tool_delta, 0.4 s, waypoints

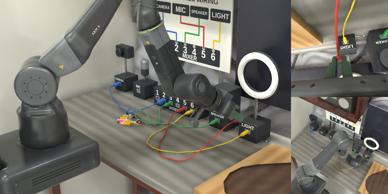R 269 564 1247, 67 62 41, -52 0 85, 10. Base. Camera 679, -1 36 93, 100 3 0

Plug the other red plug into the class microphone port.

R493586468497497498490 B500500500
